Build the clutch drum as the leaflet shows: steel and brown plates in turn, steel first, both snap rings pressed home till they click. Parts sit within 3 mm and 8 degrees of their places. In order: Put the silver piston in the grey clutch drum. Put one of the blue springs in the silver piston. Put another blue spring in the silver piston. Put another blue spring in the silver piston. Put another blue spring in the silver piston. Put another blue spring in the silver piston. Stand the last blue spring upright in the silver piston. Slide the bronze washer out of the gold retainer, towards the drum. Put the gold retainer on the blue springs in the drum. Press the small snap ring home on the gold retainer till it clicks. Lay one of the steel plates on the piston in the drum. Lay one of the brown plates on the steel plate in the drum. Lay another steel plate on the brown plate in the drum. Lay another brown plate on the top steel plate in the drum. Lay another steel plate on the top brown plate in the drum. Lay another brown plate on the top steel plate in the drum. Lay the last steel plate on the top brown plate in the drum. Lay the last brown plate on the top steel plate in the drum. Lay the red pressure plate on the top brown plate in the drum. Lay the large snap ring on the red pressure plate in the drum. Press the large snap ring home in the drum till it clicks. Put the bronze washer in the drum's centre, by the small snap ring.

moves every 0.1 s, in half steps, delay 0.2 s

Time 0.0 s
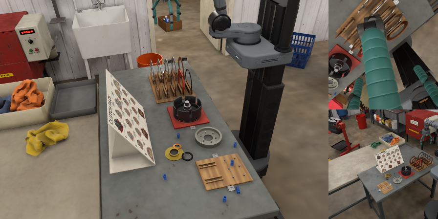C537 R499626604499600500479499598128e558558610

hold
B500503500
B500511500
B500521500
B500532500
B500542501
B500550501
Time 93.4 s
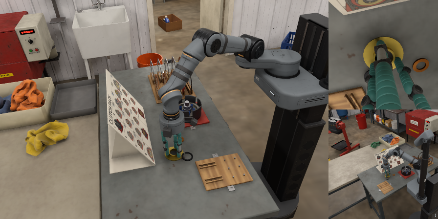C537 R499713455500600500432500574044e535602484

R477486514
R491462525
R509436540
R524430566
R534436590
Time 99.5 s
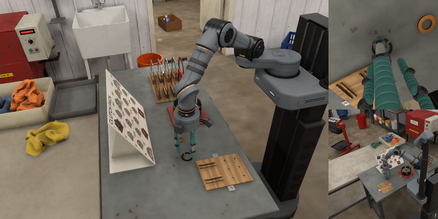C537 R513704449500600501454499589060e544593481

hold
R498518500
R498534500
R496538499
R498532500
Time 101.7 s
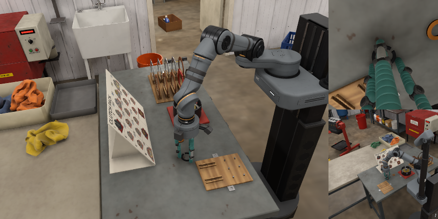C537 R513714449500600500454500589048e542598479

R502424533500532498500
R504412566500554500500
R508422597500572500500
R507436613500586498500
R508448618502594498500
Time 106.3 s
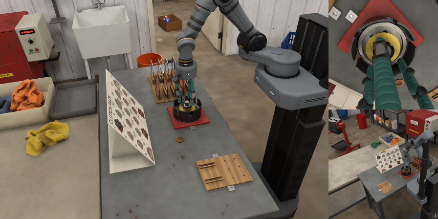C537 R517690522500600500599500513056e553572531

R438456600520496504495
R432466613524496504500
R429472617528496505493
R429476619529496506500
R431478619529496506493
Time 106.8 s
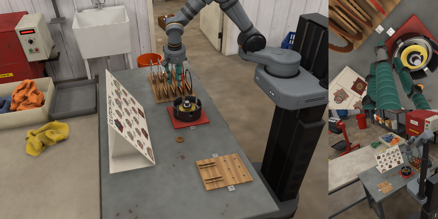C537 R502677547497599516599501516041e554570538

R431482619529496506500
R429486619529496506495
R429492619526496505500
R433502616524496504500
R449518596518496503500
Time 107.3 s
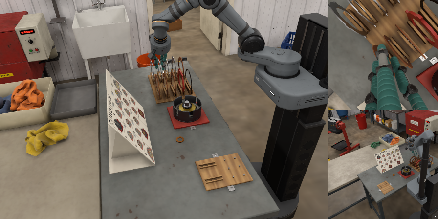C537 R483671579492591540598500519028e544578544

R467530569
R483524537506498503500
R493512515
hold
hold
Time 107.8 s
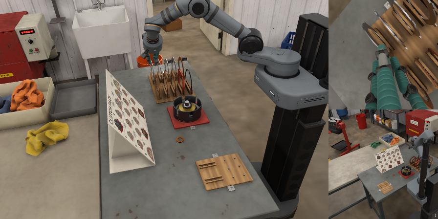C537 R474676598490587548598499521028e535589552

R498514510
R498528520e497520518
R499536526
R498534522502500502500
R497528516
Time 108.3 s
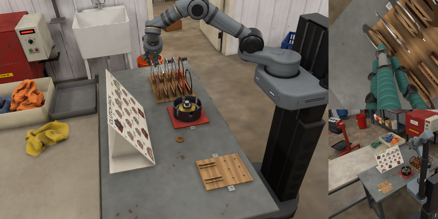C537 R474680601490587549598500521028e534591553

R496518509
R499510506
hold
hold
R500498500500500500472
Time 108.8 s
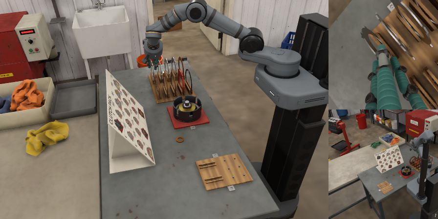C537 R473685604489586550598500521028e532595556

R500500500
hold
hold
hold
hold
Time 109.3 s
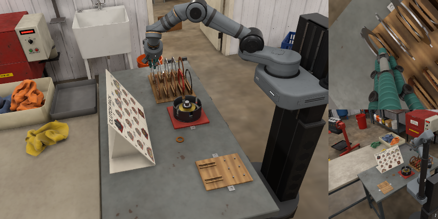C537 R473685604489586550598501521010e532595556

hold
hold
hold
hold
R500488500
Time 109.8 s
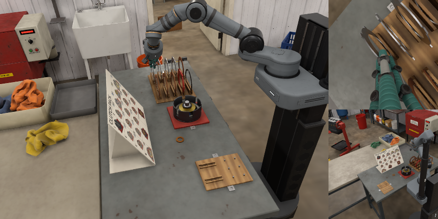C537 R473685604489586550598500521007e532595556

R500472500
R500450500
R500430498500498498500
R501402496505492497500
R504384489511486494500
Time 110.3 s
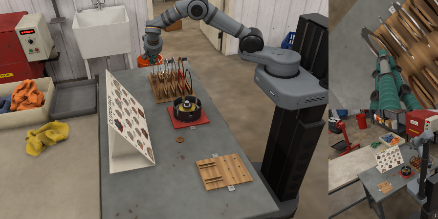C537 R473678604489586549598500521007e534592556

R519386465519478487500
R532400437526470482500
R544436409531466477500
R553470390531464473500
R556498384534464470500
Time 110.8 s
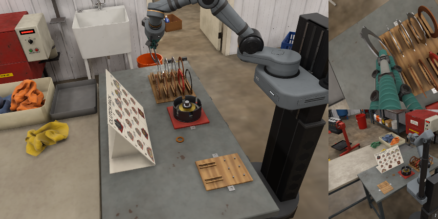C537 R478650594486579560591486540007e543577546

R558514385535464466500e515490419
R556526384535464464500
R558532387538466462500
R556536386538470460500
R554540384538472458500
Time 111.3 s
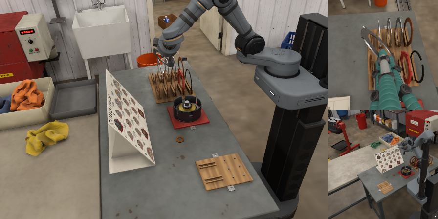C537 R493652563482561577564447556007e551571524

R554546386538474458500
R555548390536476458500
R555550392534480460500
R553554394531484463500
R550560397527488466500
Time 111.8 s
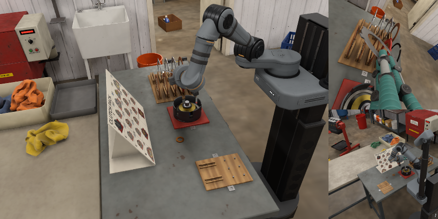C537 R508664532480538590523412542007e545583489

R546564405524490472500
R535566431514494480500
R522562457506498491500
R509538483501500496500
R501514496
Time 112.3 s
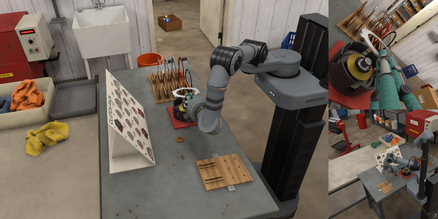C537 R520681508480522595496402522007e547608457

hold
R500500500
hold
hold
R500514500
R500530498
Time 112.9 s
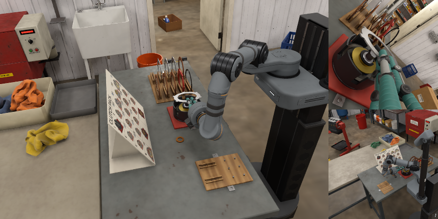C537 R521684507480523595495403522007e548613454

R500532498
R500530498
R500528500
R500526500
R500526500
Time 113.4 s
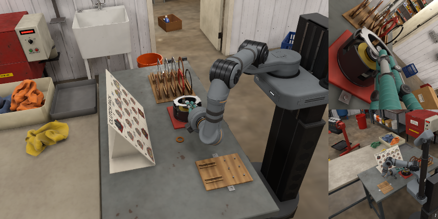C537 R521691506480522595495403522007e547619452

R500524500
R500514500
R500506500500498502500
hold
hold
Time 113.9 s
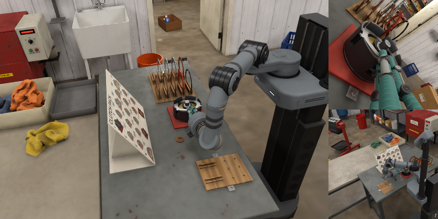C537 R521697506480522595495403522007e547625451

R500498500502500500533
hold
hold
hold
hold
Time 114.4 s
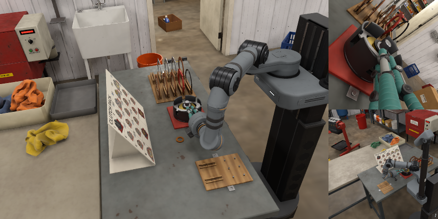C537 R521697506479522595496402522015e547625451

hold
R500500498
R502500488
R505500474
R507498465
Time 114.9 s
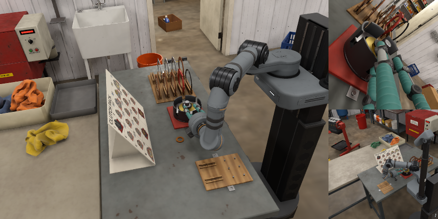C537 R521697506479522595496402521040e547625451

R507490465498500500497
R503460474490504508500
R495428493482508521496
R474420530469514537500
R455430565458522549500
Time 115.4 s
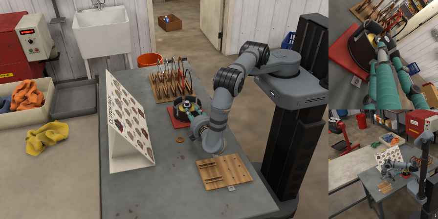C537 R522693498479524595498403524037e550621448

R442452589453530556500
R437472596448536559496
R437484596448542557500
R439490596447548555497e489448653
R437496598448554551500
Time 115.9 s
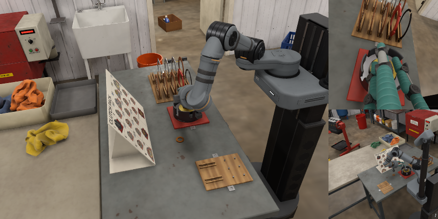C537 R510678515482552583547430554032e546591478

R436498600451556546500
R436500600456554538500
R437502594461546531500
R446502581474532519500
R459502564486518512500
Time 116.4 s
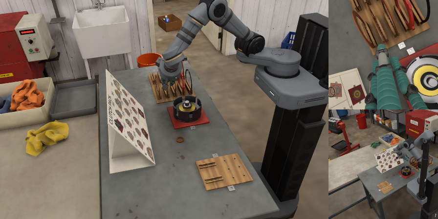C537 R493676542488580559592486537029e543580517

R477504534493508505500
R492502513
hold
hold
hold
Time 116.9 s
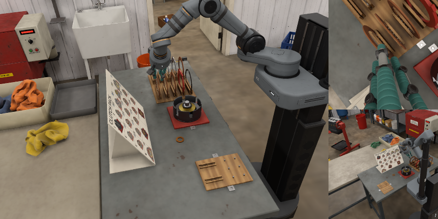C537 R483676557490587549598500520029e540581530

hold
R497514506
R493530513
R492536519
R494534519
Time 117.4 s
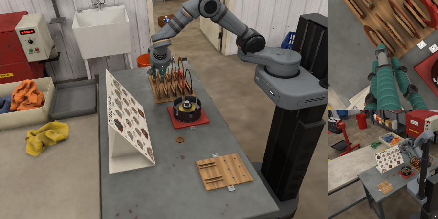C537 R483677557489586549598500521029e540582530

R497528516
R498520512
hold
R500502502
hold
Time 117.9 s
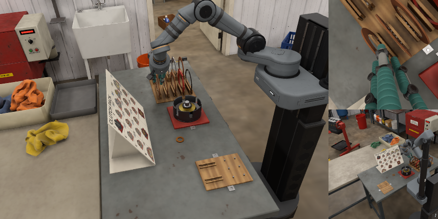C537 R482686562489586549598500521029e536587532

R500500500500500500471
hold
hold
hold
hold
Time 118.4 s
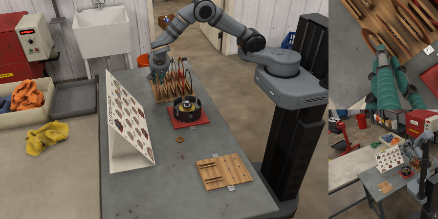C537 R482686562489586549598500521024e536587533

hold
hold
hold
hold
hold
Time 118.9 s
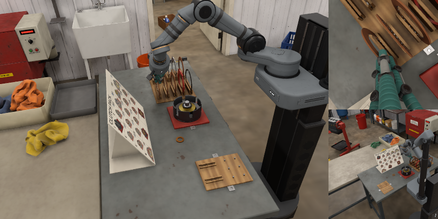C537 R482686562489586549598500521008e536587533

hold
hold
R500488500
R500474498
R500452498
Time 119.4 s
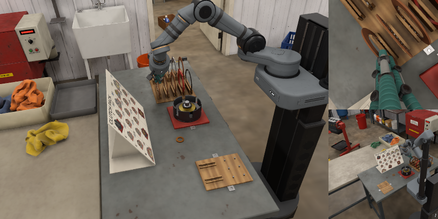C537 R482686562489586549598500521007e536587533

R500432498502498500500
R503410496507490495500
R508396491516478489500
R522402468526468481500
R542420441535460474500
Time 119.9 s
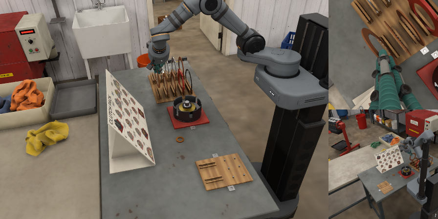C537 R482668562488585551596497527007e542579532

R556454419540454469500
R564486408544452463500
R567510407547454456500
R565524406550456452500
R562534408550460448500
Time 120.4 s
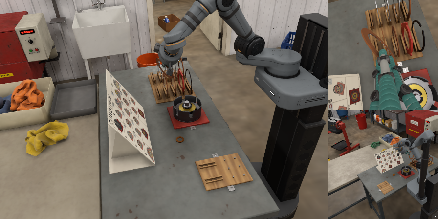C537 R495654543483568572573460555007e551572515

R564540410548464448500
R561546414547470448500
R558554417542474451500e500592370
R553566425537480454500
R544576437532486461500
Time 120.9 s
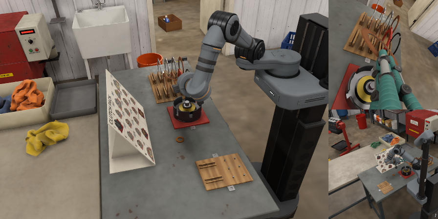C537 R512665518481538591523412541007e548586479

R527574462521492473500
R511564484509496485500
R502540498
R502514500
R500502498
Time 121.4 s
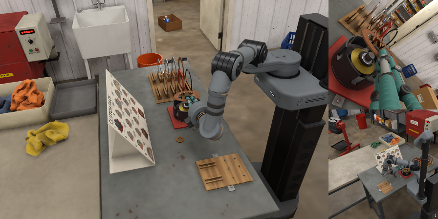C537 R521684506480522595495402521007e548612455

hold
hold
R500500502
R500502502
R500514500
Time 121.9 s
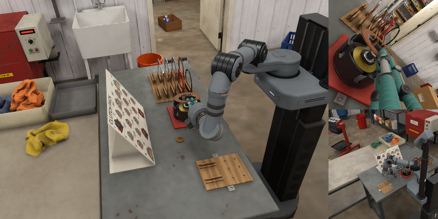C537 R521684506480523595495403523007e548613455

R500526500502498500500
R500528500
R500528500
R502528500498500500500
R502528500
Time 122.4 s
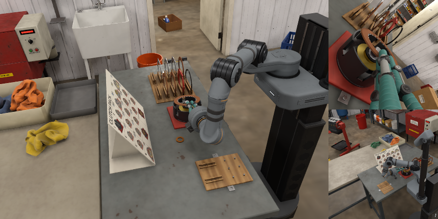C537 R521690506479522595495402522007e548618454

R500526500
R500524500
R500516500
hold
hold
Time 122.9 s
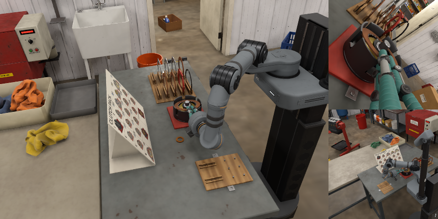C537 R521697506479523595495403522007e547624453

hold
R500500500500500500528
hold
hold
hold
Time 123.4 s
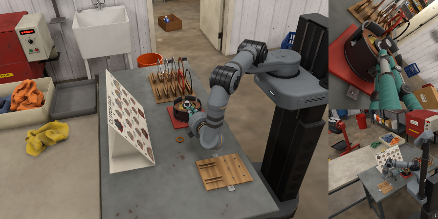C537 R521697506479523595495403523010e547625453

hold
hold
hold
hold
R501500494
R503500482
